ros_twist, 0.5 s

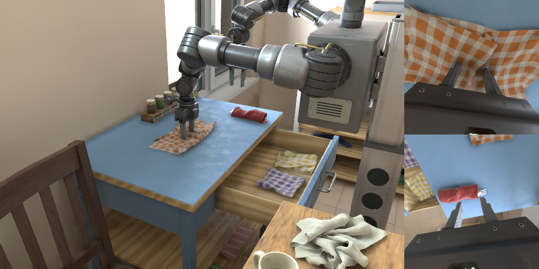R 508 -202 923, 0 0 -100, 100 0 0, 40. L 594 82 774, 1 0 -100, 1 -100 0, 51. Base. Camera -115 1179 1385, 46 -78 -43, -87 -50 -1

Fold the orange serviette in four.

right_twist: {linear: {x: 0.000, y: 0.000, z: 0.000}, angular: {x: 0.00, y: 0.00, z: 0.00}}
right_gripper: {position: 0.040}
left_twist: {linear: {x: -0.001, y: -0.001, z: 0.002}, angular: {x: 0.00, y: 0.00, z: 0.00}}
left_gripper: {position: 0.062}
cmd_vel: {linear: {x: 0.000, y: 0.000}, angular: {z: 0.000}}
